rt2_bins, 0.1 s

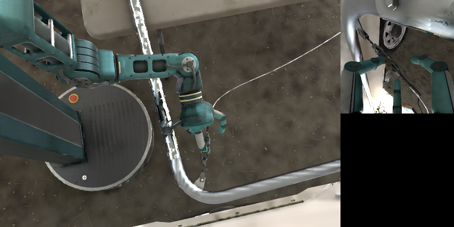R 432 -192 755, 25 -49 -83, 28 86 -42, 72, tips 0 -42 151, 38 22 153, -41 23 153. Camera 293 -299 1618, 5 23 -97, 98 -21 0

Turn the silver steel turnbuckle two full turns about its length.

0 125 128 128 127 129 122 130 128 128 128 128 128 128 128 128 128
